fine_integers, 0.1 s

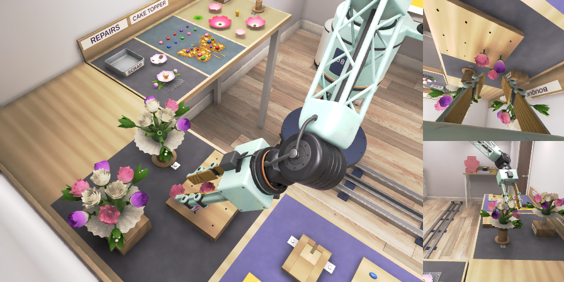R 1068 -43 123, 21 -68 -71, 95 30 0, 53. Camera 1332 248 778, -49 -41 -77, -64 77 -1
106830,-4274,12330,14462,19666,-6023,5307

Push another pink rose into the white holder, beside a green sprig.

107513,-6456,10030,14443,19666,-5999,5307
